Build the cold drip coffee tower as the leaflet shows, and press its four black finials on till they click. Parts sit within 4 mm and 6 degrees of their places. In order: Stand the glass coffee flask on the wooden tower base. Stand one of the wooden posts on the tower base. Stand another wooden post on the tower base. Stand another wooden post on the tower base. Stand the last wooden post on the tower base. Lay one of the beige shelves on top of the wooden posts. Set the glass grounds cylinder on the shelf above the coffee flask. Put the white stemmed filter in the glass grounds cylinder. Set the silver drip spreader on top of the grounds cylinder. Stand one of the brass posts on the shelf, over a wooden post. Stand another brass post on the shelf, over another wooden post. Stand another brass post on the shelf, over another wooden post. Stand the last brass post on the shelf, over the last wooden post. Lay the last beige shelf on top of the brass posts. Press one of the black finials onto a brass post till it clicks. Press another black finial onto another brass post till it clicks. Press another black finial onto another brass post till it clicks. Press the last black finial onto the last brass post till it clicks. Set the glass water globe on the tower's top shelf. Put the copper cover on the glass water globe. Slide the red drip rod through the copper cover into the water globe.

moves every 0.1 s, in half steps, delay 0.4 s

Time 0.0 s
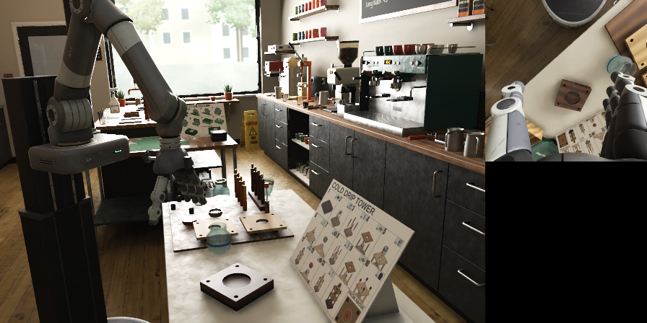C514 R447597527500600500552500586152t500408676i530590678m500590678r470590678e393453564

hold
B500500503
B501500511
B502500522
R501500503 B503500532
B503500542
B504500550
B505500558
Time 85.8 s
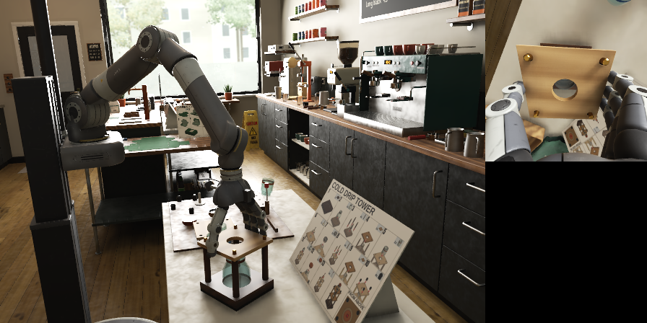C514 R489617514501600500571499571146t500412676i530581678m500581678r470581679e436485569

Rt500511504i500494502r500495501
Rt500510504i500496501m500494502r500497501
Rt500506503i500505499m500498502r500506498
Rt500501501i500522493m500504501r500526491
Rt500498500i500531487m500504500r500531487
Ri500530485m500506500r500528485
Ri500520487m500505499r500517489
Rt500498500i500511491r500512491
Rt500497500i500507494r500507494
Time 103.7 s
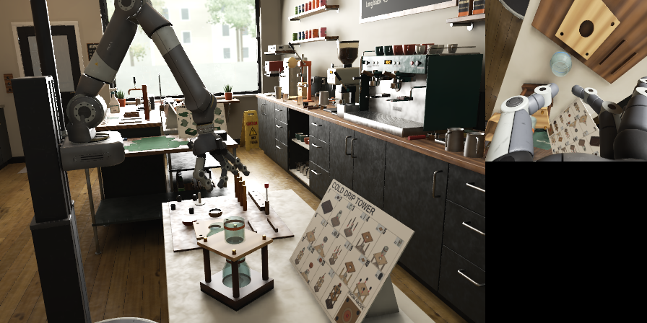C514 R471598584512599490571499570023t500474675i530624658m500520676r470623659e410450615

R474518601505498504500
R474518601506500502500
R474518601506500502500
R474518601505500504500
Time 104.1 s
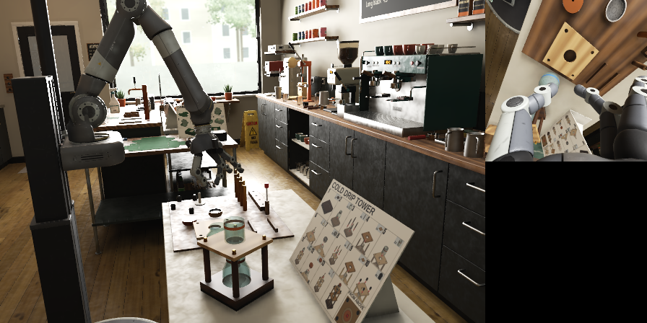C514 R465602606509599493572498570030t500472676i530622659m500526678r470624657e408450624

R475518603505500504500
R475518601505500504500
R474516601
R472518600506498502500
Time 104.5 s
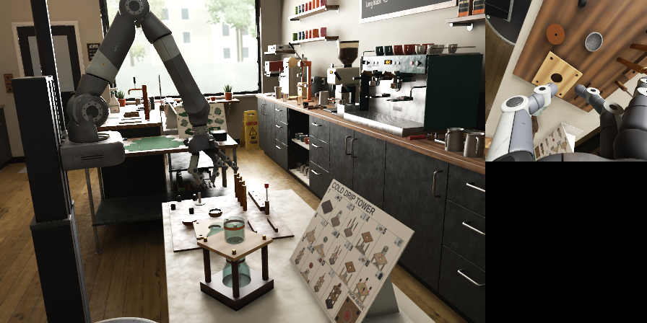C514 R460607629508600496571497570032t500472676i530625657m500526678r470624657e406452634

R474518601506498502500
R476520599505500504500e488522551
R476522599
R474528599504500501500
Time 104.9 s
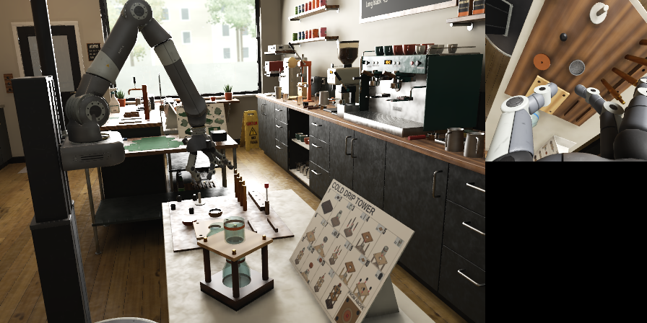C514 R454611651505600498572498570032t500472676i530625657m500526678r470624657e404455645

R477536591
R482550574
R486558556
R493554529
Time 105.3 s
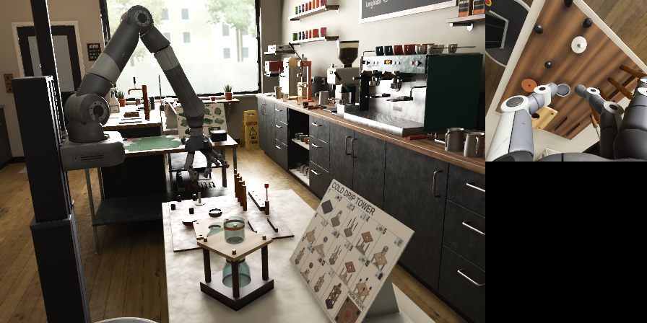C514 R449615674503600501571497570032t500472676i530625657m500526678r470624657e401460657

R498546508
R500534500
R501522498502500501500
hold
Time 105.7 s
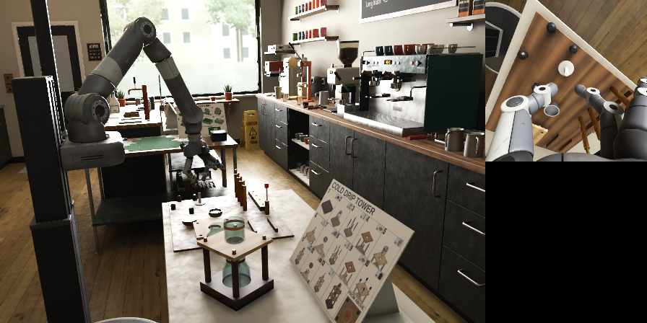C514 R445626691503600501571497570032t500472676i530625657m500526678r470624657e401470669

hold
hold
R500500500
hold
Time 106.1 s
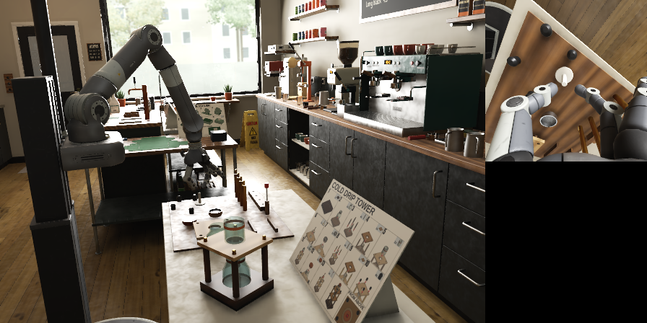C514 R444634692503600502571497570032t500472676i530625657m500526678r470624657e406475671

hold
R500502500
R501516498
R499530497t500504500m500496500
R498530499t500505500m500495500
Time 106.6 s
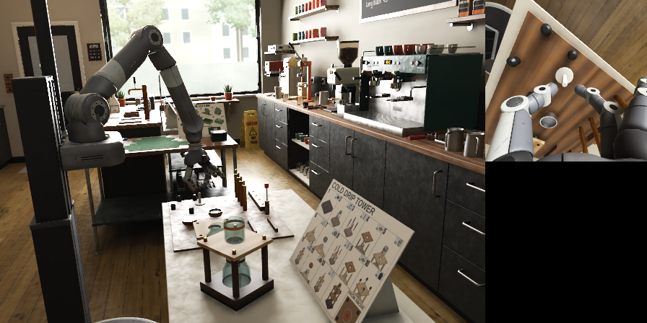C514 R444634692503600502571497570032t500472676i530625657m500526678r470624657e406475671

R500520500t500505500m500495500
R501508498t500505500m500495500
Rt500505500m500495500
R498500499t500505500m500495500
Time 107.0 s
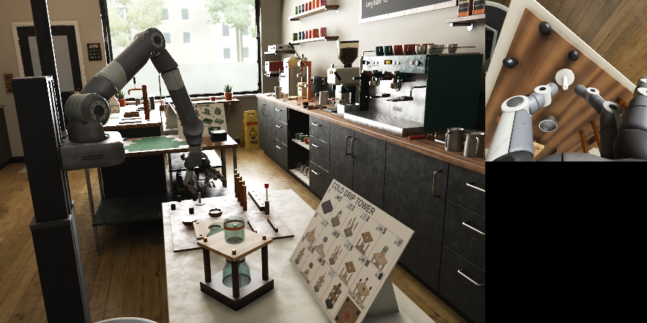C514 R444639692502600502571497570028t500473676i530625657m500525678r470624657e408478672

Rt500505500m500495500
Rt500505500m500495500
Rt500505500m500495500
Rt500501500m500498499
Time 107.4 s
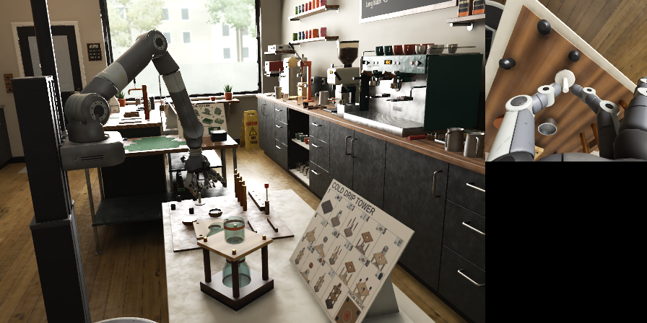C514 R444640692503600502571497570016t500479676i530625657m500519678r470624657e410480673

Rt500505498i500498502m500490496r500497503
Rt500510495i500494505m500482492r500494505
Rt500514494i500492507m500478490r500493506
Rt500513494i500492506r500492506
Rt500514494i500492506m500478490r500492506
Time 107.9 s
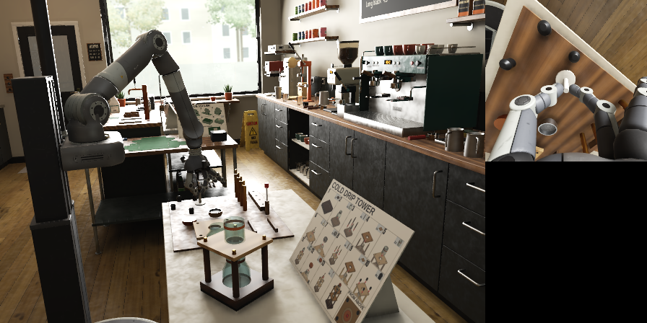C514 R444640692503600502571497570009t500483676i530625657m500515679r470624657e410480673

R500498500i500492506r500492506
R500486500i500492505r500492505
R501470496i500492505r500492505
R506450481r500492505
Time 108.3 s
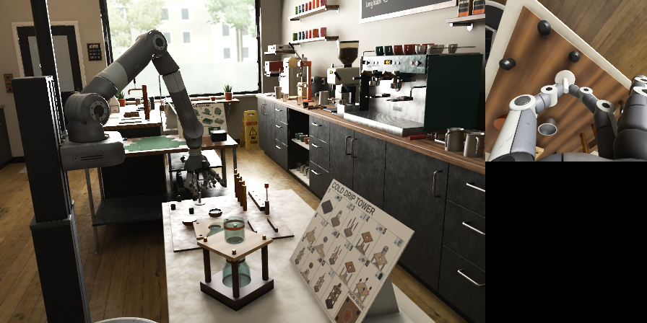C514 R444640692503600502571497570006t500484675i530617663m500513678r470617663e410480673

R510434461i500493504r500492505
R517434436r500492504
R523442417
R525454405i500497501r500496502e506456437
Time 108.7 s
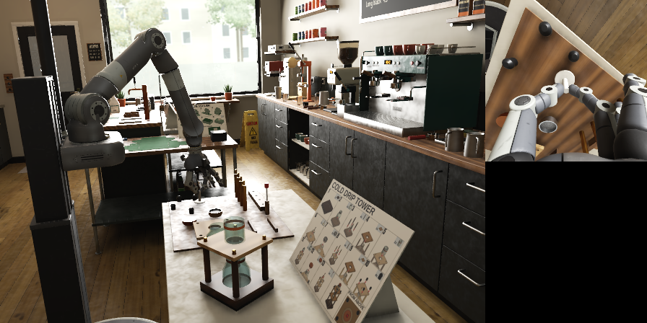C514 R444637692502600502571497570006t500484675i530607671m500513678r470607670e408477672

R526460401r500497501e510462438
R526464399500500500500i500497501e513466435
R526468399i500496501
R525470399
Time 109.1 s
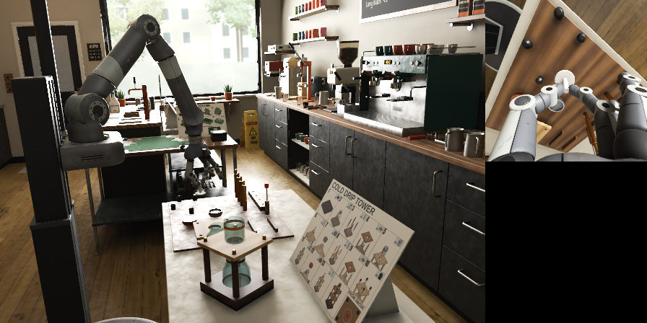C514 R447623679503600503571496570006t500484675i530600674m500513678r470598675e406465659

R525468399
R526468399
R526468399
R526468399
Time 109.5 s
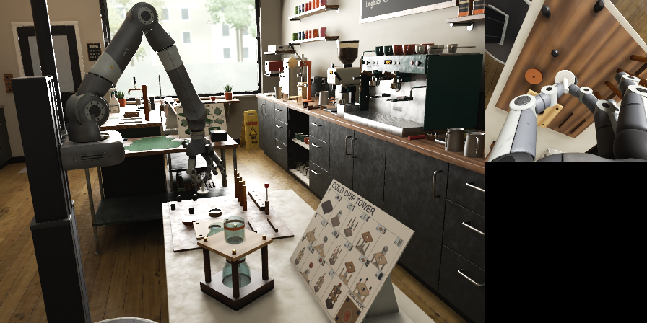C514 R453615656503600503571495570006t500484675i530596675m500513678r470595676e409457644

R526468399
R526468399
R526468399
R526468399e495494463
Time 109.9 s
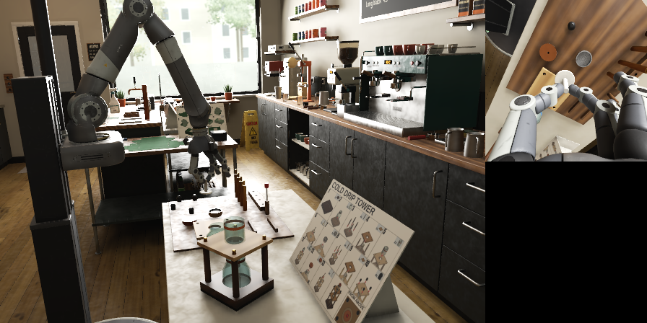C514 R458608634503600503571495570006t500484675i530594676m500513678r470595676e409452630

R526468399e498496466
R526468401500500500500e501498465
R526468399e505500466
R527468397
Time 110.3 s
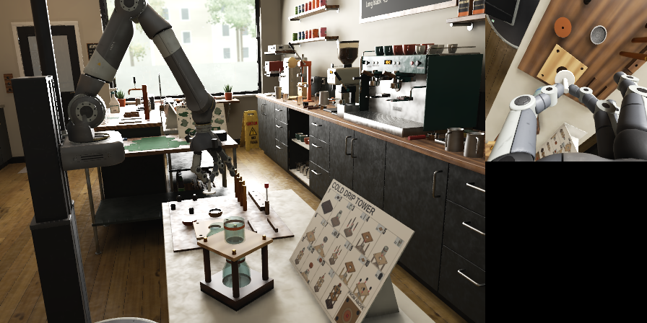C514 R464601611503600503571495570006t500484675i530594676m500513678r470595676e408449618

R526468399
R526468399
R526468399
R526468399
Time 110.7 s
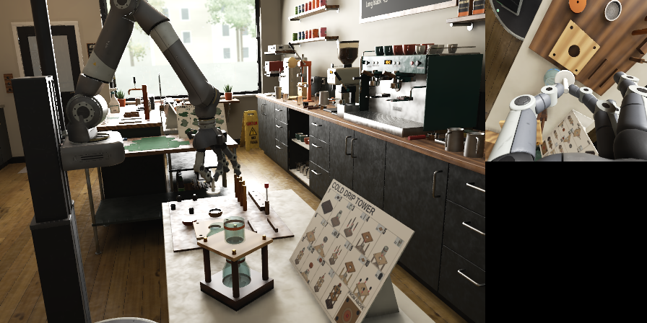C514 R469594592503600504571495570006t500484675i530594676m500513678r470595676e408449610

R526468399
R526468399
R526468399501500498500
R526470399
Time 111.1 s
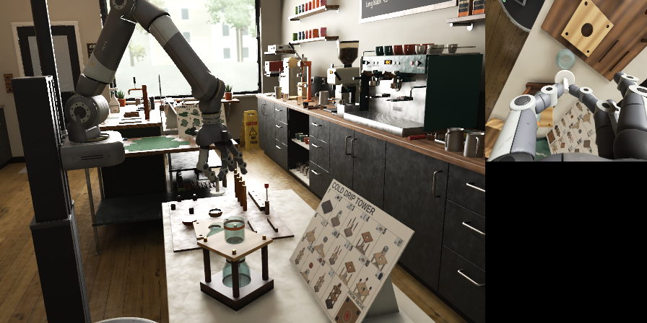C514 R475586566503600504571495570006t500484675i530594676m500513678r470595676e410450601

R526472399
R526480401
R525492405e535540457
R519514422
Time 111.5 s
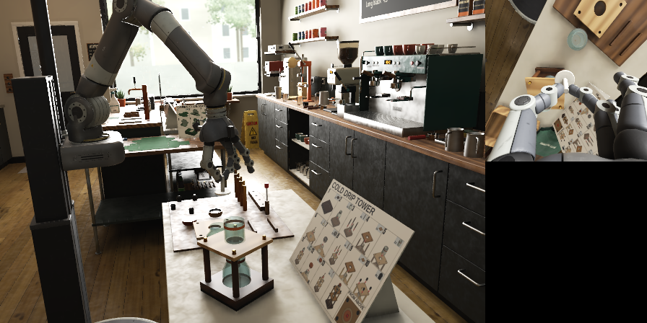C514 R480579544503600504571495570006t500484675i530594676m500513678r470595676e415454592

R514534446
R507544473
R502546492
R502538501
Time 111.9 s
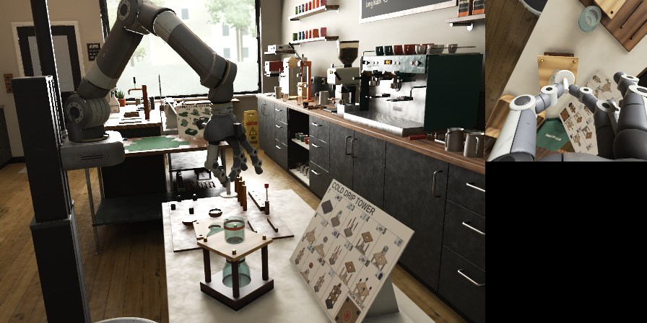C514 R486574521503600505571494570006t500484675i530594676m500513678r470595676e421462582

R500526500
hold
R499502502
hold
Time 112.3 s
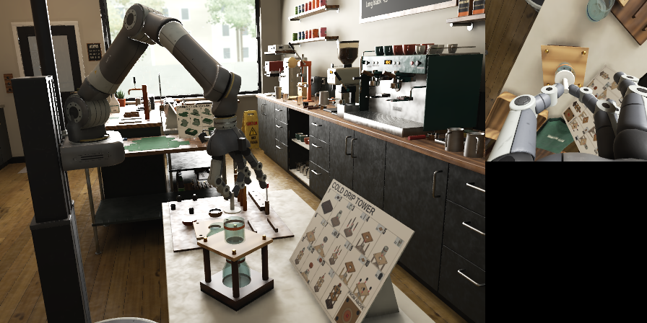C514 R488582514503600505571494570006t500484675i530594676m500513678r470595676e426469576

hold
hold
hold
hold
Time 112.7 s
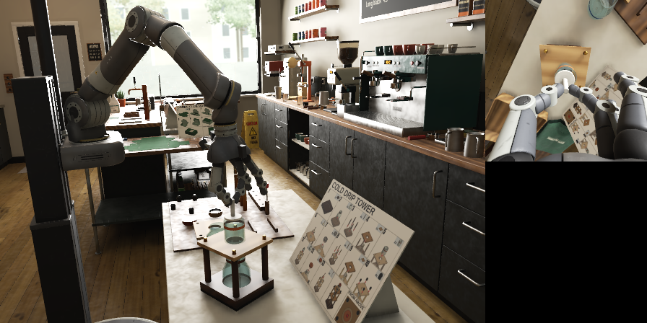C514 R488587513504600504571494570006t500484675i530594676m500513678r470595676e427470575

R500504500501500498500
R500508500
R500508500503500499500
R500508500503500499500
R500508500
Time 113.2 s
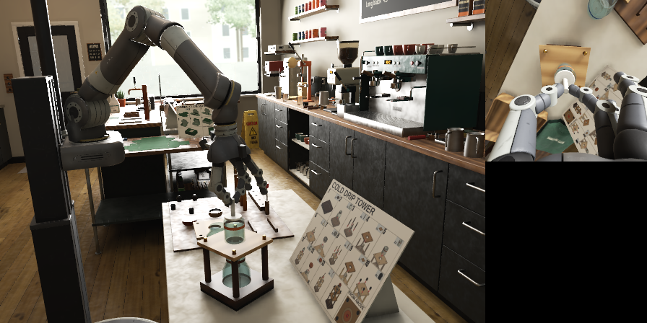C514 R488587514504600504571494570006t500484675i530594676m500513678r470595676e427470575

R499510502
R499510502
R500510500
R500510500
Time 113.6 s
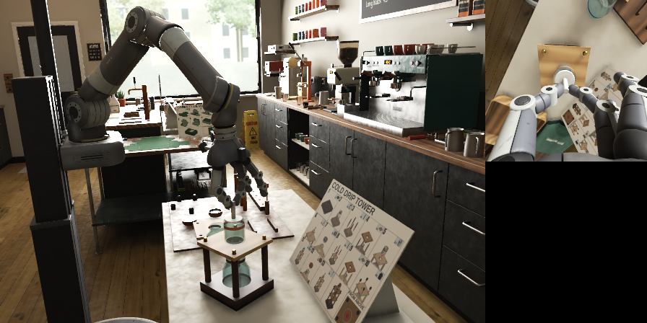C514 R488589514505600505571492570006t500484675i530594676m500513678r470595676e427470574

R500510500
R500510500
R500510500
R500510500
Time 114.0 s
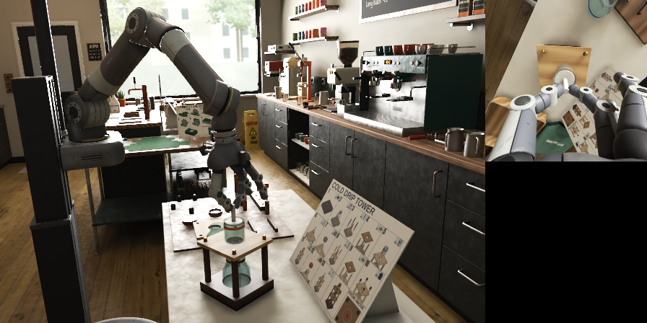C514 R488591514505600505571492570006t500484675i530594676m500513678r470595676e428471574

R500510500
R500510500
R498510499
R498510499
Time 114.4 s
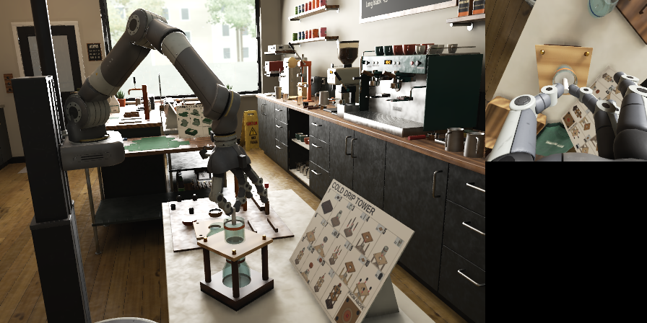C514 R488593514505600505571492570006t500484675i530594676m500513678r470595676e429472573

R500510500
R500512500
R500512500
R499510502
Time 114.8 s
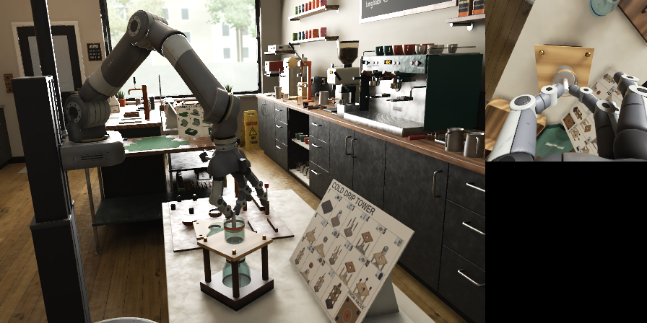C514 R488596514505600505571492570006t500484675i530594676m500513678r470595676e429473572

R499506502
R500502500
hold
hold
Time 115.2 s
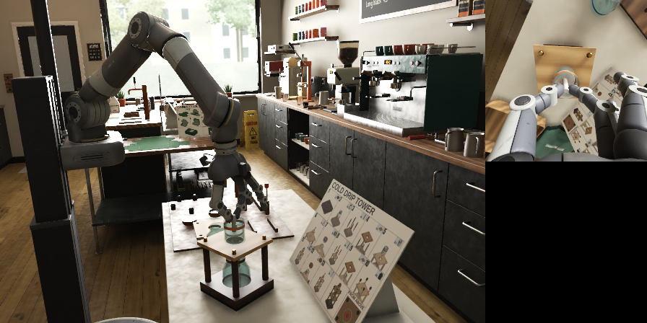C514 R488599514505600505571493570006t500484675i530594676m500513678r470595676e430475572

hold
Rt500507497m500489495
Rt500499500m500499500
Rt500498500m500501500
Rt500497500m500502500
Rt500497500m500503500
Rt500496500i500502499m500504500r500502499
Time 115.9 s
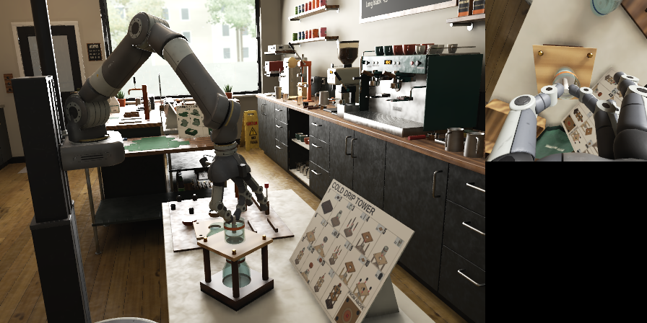C514 R488599514505600505571492570007t500484675i530594676m500514678r470595676e430475572

Rt500496500
Rt500496500
hold
Rm500502500
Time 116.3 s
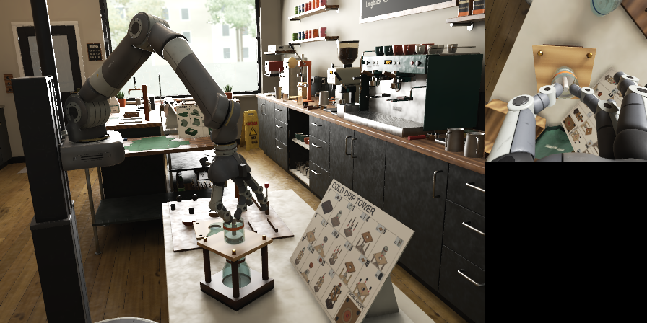C514 R488599514505600505571492570013t500481675i530594676m500517678r470595676e430475572

Rt500497501
Rm500503500
hold
hold
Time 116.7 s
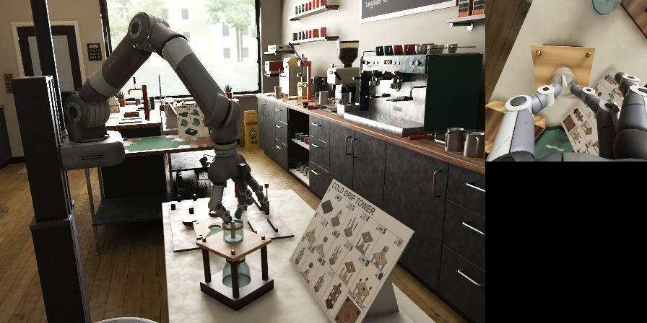C514 R488599514505600505571492570017t500479675i530596675m500518678r470596675e430475572

hold
R500478500
R499454502m500503501
R498440512t500501500i500511495m500500501r500511495
R496442526t500501500i500519490m500499500r500519489
R491456554i500516490r500519488
R485476579t500496500i500516489m500504500r500516489
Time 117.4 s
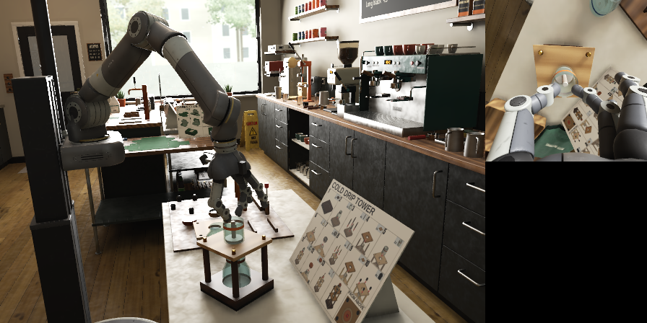C514 R488596514505600505571492570021t500477676i530596675m500521678r470596675e429474572

R482494595t500487500i500511491m500513500r500511492e479462558
R482508601t500479500i500508494m500520500r500506495
R484516602499498502500t500475500i500503497m500524500r500503497
R482520601i500505496
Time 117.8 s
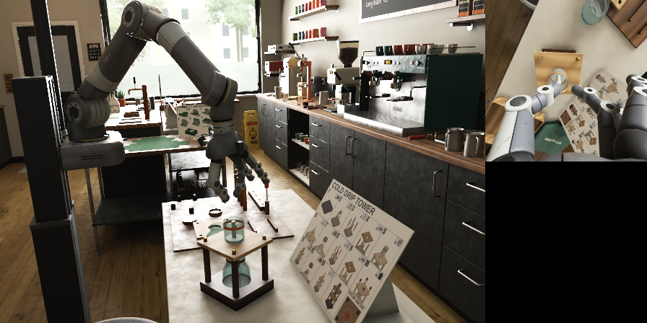C514 R486585522506600505571492570020t500477676i530613666m500521678r470615665e424466578

R482522601r500504496
R482522601499498502500i500502498
R482520601
R482520601r500503497
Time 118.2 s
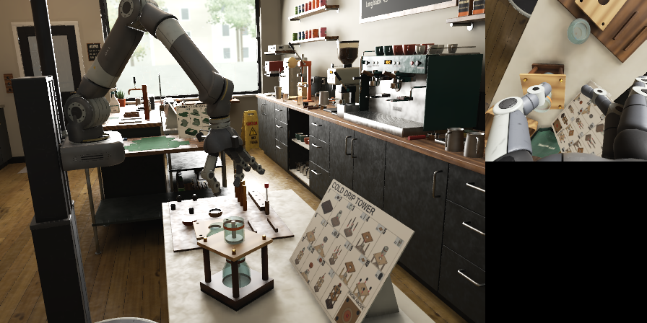C514 R483587545505600505570493571064t500456676i530622660m500543679r470621660e419458590

R482520601499498502500
R482522601
R482522601r500503497e493496548
R482520601499500502500e495498549
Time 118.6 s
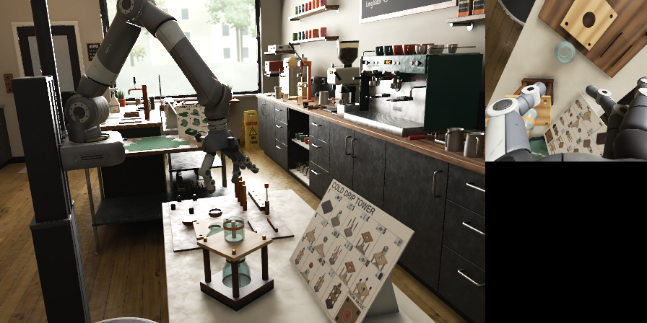C514 R479592567505600504570494571077t500449676i530624657m500549678r470621660e416454600

R482520601499498502500r500503497e494500544
R482522601r500503497
R480522601499498502500r500503497
R482520601r500506494
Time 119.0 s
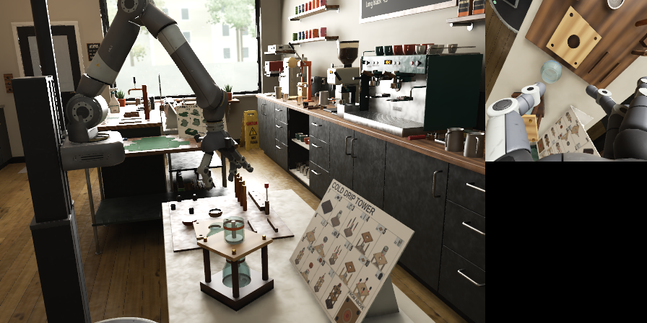C514 R475597590504600503570495572077t500449676i530624657m500549678r470620661e414452610

R482522601
R482522599500498500500
R483526598
R481532597499498502500
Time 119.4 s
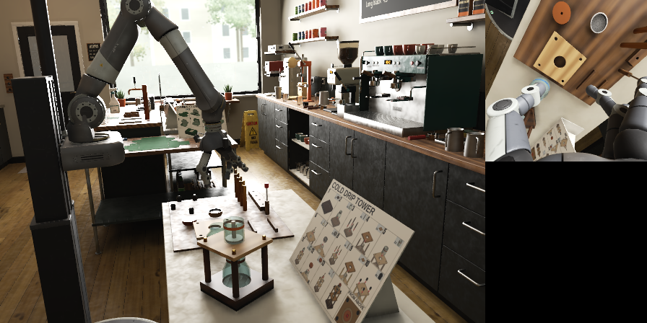C514 R471601612502600502569497573077t500449676i530624657m500549678r470618663e412452620

R483546591
R486560582
R489576566
R492586552
